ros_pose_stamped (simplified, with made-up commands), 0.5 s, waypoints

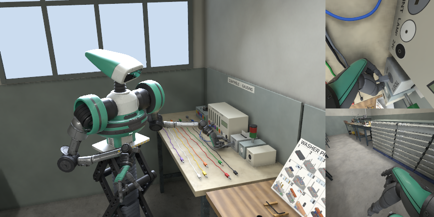R 276 -196 91, 60 0 -80, -1 -100 -1, 72, tips 15 -12 123, 15 106 124, 6 43 74, -10 40 66, -22 39 60. L 299 642 48, 99 10 1, -1 -1 100, 4, tips 14 -33 124, 16 -60 125, 7 -45 63, -10 -43 55, -22 -42 50. Base. Camera 1170 -859 850, -67 68 -30, 72 69 -5
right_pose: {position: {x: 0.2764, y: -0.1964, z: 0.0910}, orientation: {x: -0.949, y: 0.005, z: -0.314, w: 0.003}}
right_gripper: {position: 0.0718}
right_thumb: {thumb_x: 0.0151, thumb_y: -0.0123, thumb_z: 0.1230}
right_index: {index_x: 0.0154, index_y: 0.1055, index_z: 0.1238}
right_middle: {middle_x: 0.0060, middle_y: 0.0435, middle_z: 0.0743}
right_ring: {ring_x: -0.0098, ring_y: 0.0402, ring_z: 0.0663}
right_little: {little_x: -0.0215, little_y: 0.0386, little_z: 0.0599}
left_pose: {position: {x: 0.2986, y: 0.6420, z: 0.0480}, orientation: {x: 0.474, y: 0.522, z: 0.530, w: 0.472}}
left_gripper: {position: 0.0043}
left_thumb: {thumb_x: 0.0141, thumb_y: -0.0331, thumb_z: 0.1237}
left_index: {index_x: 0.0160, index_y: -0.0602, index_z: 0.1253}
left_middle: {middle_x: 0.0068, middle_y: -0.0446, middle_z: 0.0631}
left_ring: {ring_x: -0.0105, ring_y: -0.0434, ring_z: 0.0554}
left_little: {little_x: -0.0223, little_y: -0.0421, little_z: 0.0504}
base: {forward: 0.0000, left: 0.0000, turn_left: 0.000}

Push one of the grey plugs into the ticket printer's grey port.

right_pose: {position: {x: 0.2767, y: -0.1964, z: 0.0909}, orientation: {x: -0.950, y: 0.002, z: -0.312, w: 0.006}}
right_gripper: {position: 0.0709}
right_thumb: {thumb_x: 0.0149, thumb_y: -0.0120, thumb_z: 0.1231}
right_index: {index_x: 0.0156, index_y: 0.1056, index_z: 0.1242}
right_middle: {middle_x: 0.0060, middle_y: 0.0435, middle_z: 0.0742}
right_ring: {ring_x: -0.0098, ring_y: 0.0402, ring_z: 0.0662}
right_little: {little_x: -0.0213, little_y: 0.0386, little_z: 0.0599}
left_pose: {position: {x: 0.2982, y: 0.6476, z: 0.0522}, orientation: {x: 0.468, y: 0.524, z: 0.527, w: 0.478}}
left_gripper: {position: 0.0000}
left_thumb: {thumb_x: 0.0201, thumb_y: -0.0707, thumb_z: 0.1045}
left_index: {index_x: 0.0230, index_y: -0.0232, index_z: 0.1043}
left_middle: {middle_x: 0.0068, middle_y: -0.0447, middle_z: 0.0631}
left_ring: {ring_x: -0.0102, ring_y: -0.0428, ring_z: 0.0556}
left_little: {little_x: -0.0213, little_y: -0.0421, little_z: 0.0514}
base: {forward: 0.0001, left: 0.0001, turn_left: -0.001}
